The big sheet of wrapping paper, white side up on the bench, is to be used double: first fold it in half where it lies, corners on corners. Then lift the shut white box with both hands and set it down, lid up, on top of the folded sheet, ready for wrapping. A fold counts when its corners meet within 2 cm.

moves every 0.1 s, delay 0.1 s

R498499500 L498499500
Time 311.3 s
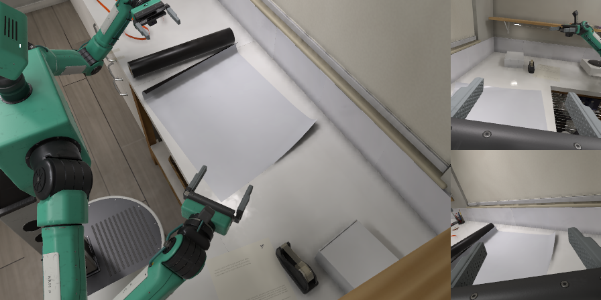C555 R502695367542508591591505458110e411741278 L448703517556508418417508444110e356768553

R502509509501497500500 L499502499501497502500
R508524522503491500500 L500506498503493505500
R513535532504487501500 L500509498505490508500
R514538534505486501500 L500510497506489509500
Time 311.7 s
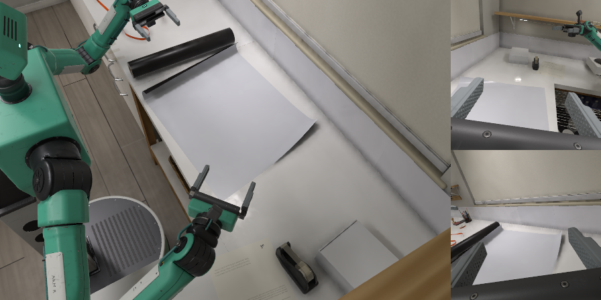C555 R504702373534505594594507466110e413742279 L449705517561513422421506439110e354768555

R513538534504487501500e530501508 L499509497505489508500
R512537533504487501500e533499509 L499509497505490508500
R511535535503488502500 L499509498505490509500
R509532537501489502500 L499509498505489509500
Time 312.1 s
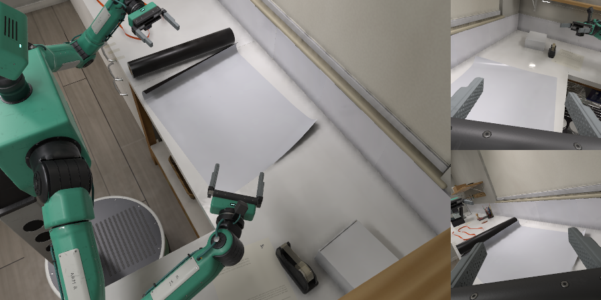C555 R510718387514499599598510486110e426743282 L449709515570527434431501428110e348763559

R506529539499490503500 L499509498505489508500
R503526541497492503500 L498510497506489508500
R500523543496494504500 L498509497506489509500
R498520545494495504500 L498509498505490509500
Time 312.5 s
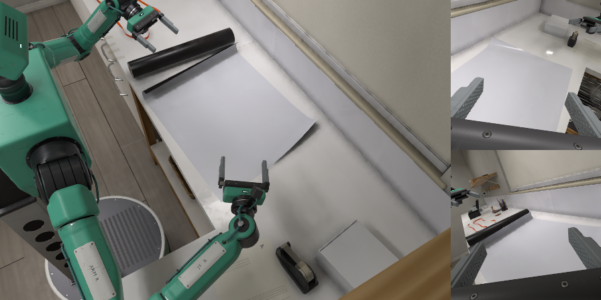C555 R513730404501501600599515499110e441741287 L449714514575541448444500417110e345758563

R495517547492496505500 L498509498505490508500
R492513549490498505500 L498510498505489508500
R489511551488499506500 L498509498505489509500
R488509552487499506500 L497509497505490509500
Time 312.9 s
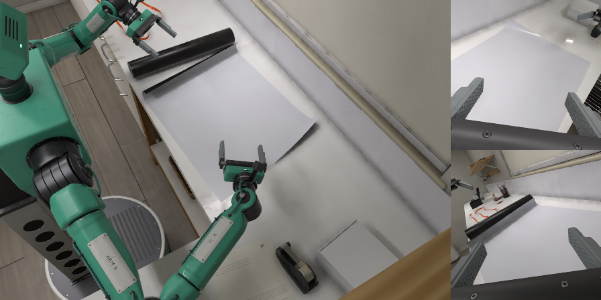C555 R512738424495513599598522502110e455739295 L449718513576554464457500410110e347752567

R488507553486500506500 L497508497505490509500
R487507553486500506500 L497509498506489509500
R486507553487500506500 L497509498506489508500
R486507553487500506500 L497509497505490508500
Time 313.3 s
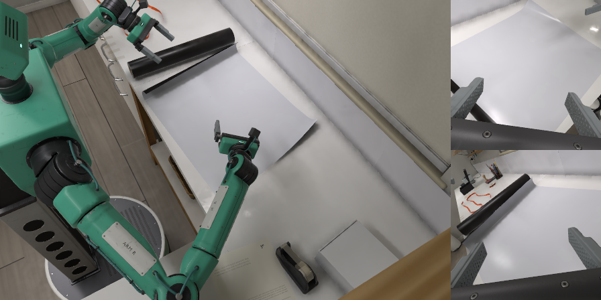C555 R507742445493531595595531497110e470737308 L449722513573566481472503404110e353747568

R487507553487501506500 L497508497505490509500
R488507552487502506500 L497508497505489509500
R488508552488502505500 L496510497505489508500
R488508552490503505500 L495511498505489508500e515484502
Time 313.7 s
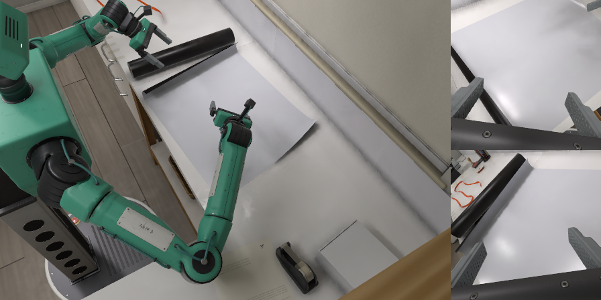C555 R503746467490547588592538490110e483737328 L448726511566575497487507401110e362743568

R488509552491504505500e517504557 L495512499505489508500e511478505
R490509551492505504494 L494512500505489507497e510478505
R491510551493506503500 L493515500505489506500e508482504
R492509551494508503492 L493516500505489505488e507483503
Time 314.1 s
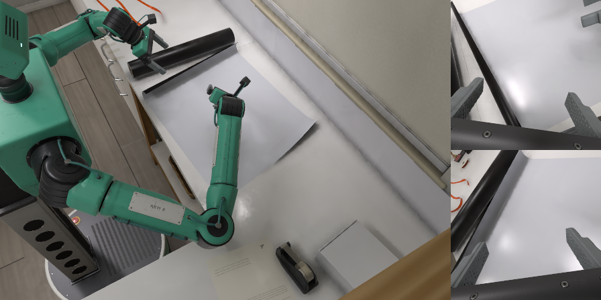C555 R499750489492557582588542479104e491738351 L446732511557581512502514401110e368736569

R491511551496509503500 L492518501505489504500e505485503
R492511551497510502491 L491519502505489504480e505486502
R493511551498511501500 L490521502505488504500e505488502
R494511551499512501492 L490522503505488503491e504491501
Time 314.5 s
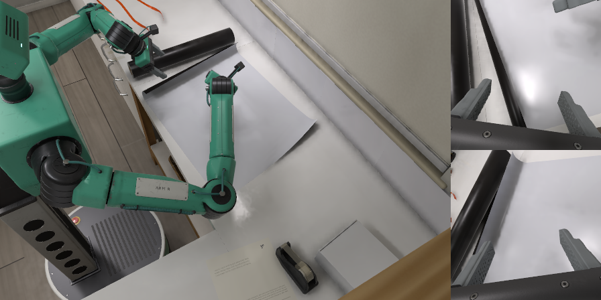C555 R496755511500562579583544466087e492738374 L443740513549583528517522404090e371729570

R495513551500513501500 L489524503505488502500e503491502
R496513551501514500492 L488525504505488502491e503493501
R496513550502515499500 L488526504505488501500e503492502
R496513550502516499492 L488527504505488501492e505491501
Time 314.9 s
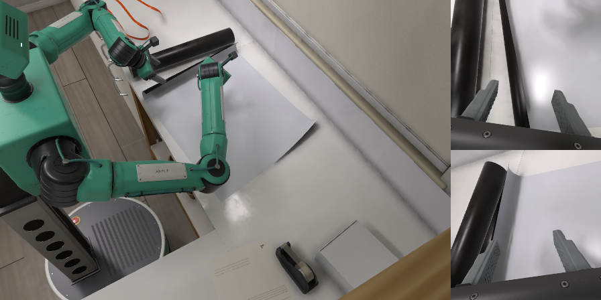C555 R495761533514562577575545451071e488740396 L439751515540582542533530410072e372725571

R496514550502516499500 L488527505505488501500e506488501
R496513550502516499492 L488527505505488501491e508488500
R497514549502516500500 L487527504505488501500e511489498
R496514549502516500500e459491558 L487527504505488501500e513490496
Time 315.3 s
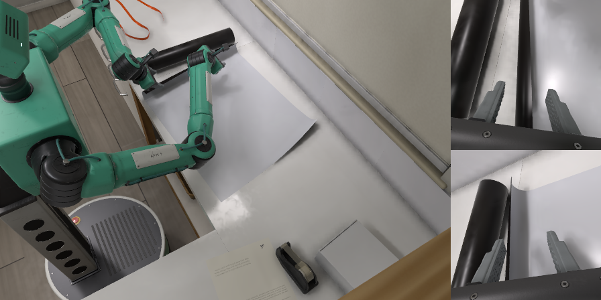C555 R494767555531560574562546437055e476742419 L434763517531578554548536420055e375721571

R497510536502512499500e469486544 L490519503504491501500e510492497
R498503516 L495508500e505495499
L499501497500499500500
hold
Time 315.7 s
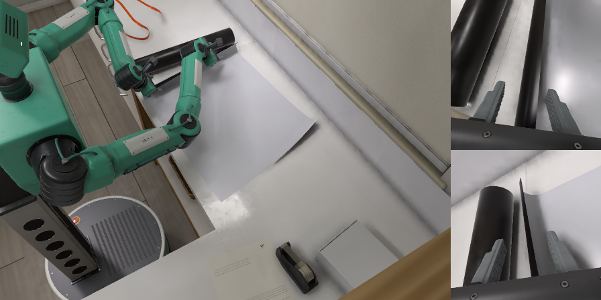C555 R493770568541558570554546430055e465739436 L431769519525576560555540427055e379717569

L500499498
hold
R499499499
R499498498 L499498499
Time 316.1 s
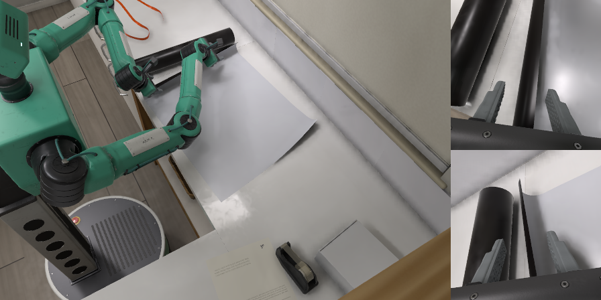C555 R493770568541558570554547430055e465739436 L431770519525576560556540427055e379717569

R499498497
hold
hold
R500500500 L499500499
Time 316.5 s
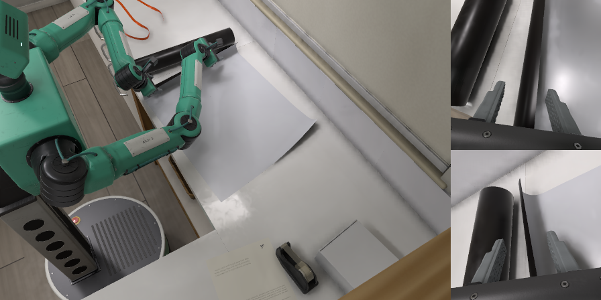C555 R493770567541558570554547430055e465739436 L431769519525576560555540427055e379717569

R504505507e493492511 L496507503e496495502
R508510514e486485520 L494515506e495490505
R511513518e479482527 L493518509e494488504
R511512517e474484528 L494517508e495490503
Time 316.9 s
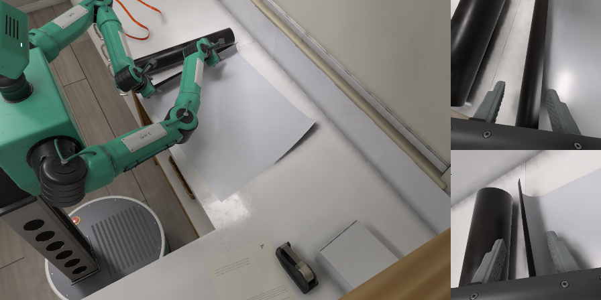C555 R495774572541558570554547430055e463736440 L429774521525576560555540427055e378715570

R507506509e480490520 L496511504e497494502
hold
hold
R499499497500501500460 L500499498500500500460
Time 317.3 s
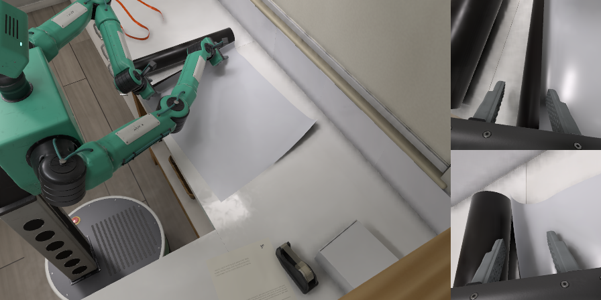C555 R498776576541558570554547430055e456731447 L428778523525576560555540427055e377713571

R499499498500501500460 L499499499500500500460
R498499499500500500460 L499499499500500500460
R499498498500500500466 L499499499500500500472
hold
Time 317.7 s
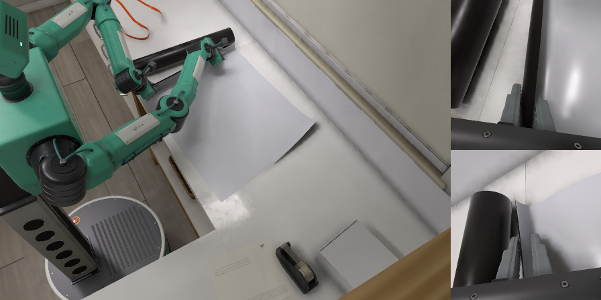C555 R498777576541558570553547429015e456731447 L428778523525576560555539427003e377713571

hold
R500495497 L500495498
R502477493498501498500 L500479498498501498500e496475504
R505457489495502495500e508491498 L500461498495502496500e487462507
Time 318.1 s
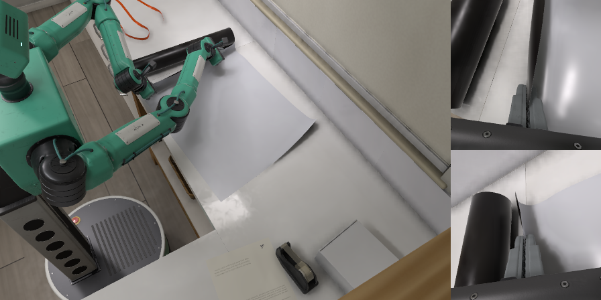C555 R498775576542559569553546429001e456731447 L428776523525576559555539426002e377712571

R506445487493502494500e514471498 L500451497494502496500e479464509
R506446486492502495500 L501450496493502495500e476473507
R509445486491502494500 L504449494493502495500e479475505
R509446485490502494500 L507448491492502494500e482477503
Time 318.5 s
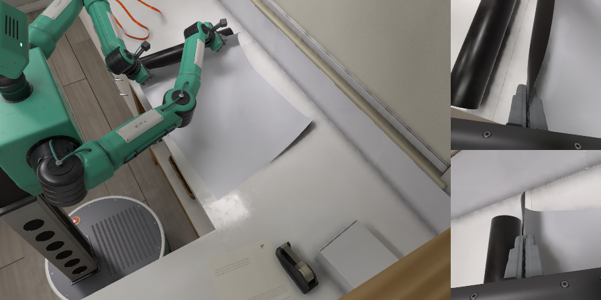C555 R501754571549562562554534423001e463721444 L428757522532580551555528422002e370698574

R509446484489501493500 L509447486491501494500e487478502
R509446483489501492500 L509446484491501493500e490477499
R509446482489501492500 L510446483491501493500e491477499
R510446482489501492500 L510447483490501493500e492480498
